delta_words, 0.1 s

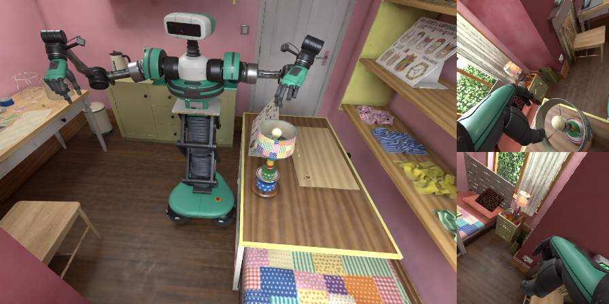R -603 405 807, 17 99 -1, 4 -1 -100, 39, tips 15 10 125, 15 83 126, 6 44 74, -10 40 66, -21 39 59. L 236 394 796, 0 100 0, 67 0 74, 56, tips 15 -11 124, 23 -82 126, 6 -82 125, -10 -40 66, -21 -39 60. Base. Camera 1705, 2 64 77, 100 -3 0

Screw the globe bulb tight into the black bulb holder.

done
